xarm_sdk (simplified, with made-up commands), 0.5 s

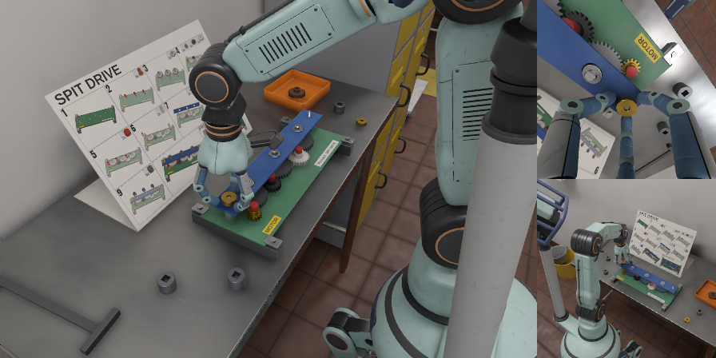R 345 98 955, 0 0 -100, -23 97 0, 36, tips 0 -26 146, 23 14 147, -22 13 147. Base. Camera 9 547 1499, 36 -65 -67, -87 -50 1
arm.set_servo_cartesian([344.8, 98.3, 954.8, -179.8, -0.3, -166.5])
arm.set_gripper_position(217)
arm.move_thumb(0.0, -26.3, 146.5)
arm.move_index(22.5, 13.6, 146.8)
arm.move_middle(-22.5, 12.9, 146.6)
base.move(0.0, 0.0, 0.0)

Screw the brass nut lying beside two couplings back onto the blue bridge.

arm.set_servo_cartesian([344.6, 98.4, 954.8, -180.3, -0.5, -99.8])
arm.set_gripper_position(156)
arm.move_thumb(0.0, -21.3, 146.4)
arm.move_index(18.5, 10.6, 146.8)
arm.move_middle(-18.5, 9.9, 146.6)
base.move(-0.1, 0.0, 0.0)
